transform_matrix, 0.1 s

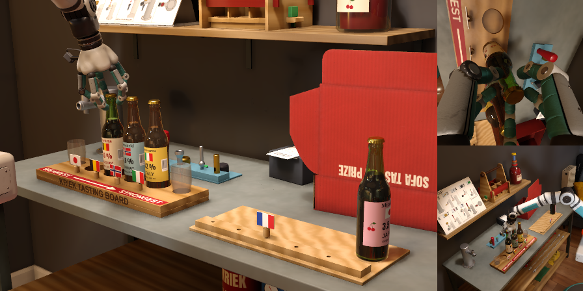R 729 187 229, 30 -6 -95, 51 -83 21, 45, tips 0 -30 146, 28 -9 146, 18 25 146, -18 25 146, -29 -10 147. Camera -522 -933 510, 82 52 -24, 53 -85 -2
matrix: 0.803 0.515 0.300 0.729 0.554 -0.830 -0.059 0.187 0.219 0.213 -0.952 0.229; gripper: 0.045; thumb: 0.000 -0.030 0.146; index: 0.028 -0.009 0.146; middle: 0.018 0.025 0.146; ring: -0.018 0.025 0.146; little: -0.029 -0.010 0.147

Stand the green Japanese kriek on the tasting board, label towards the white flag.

matrix: 0.803 0.514 0.300 0.729 0.554 -0.831 -0.059 0.186 0.219 0.213 -0.952 0.253; gripper: 0.044; thumb: 0.000 -0.029 0.146; index: 0.027 -0.009 0.146; middle: 0.019 0.025 0.146; ring: -0.017 0.024 0.146; little: -0.028 -0.009 0.147
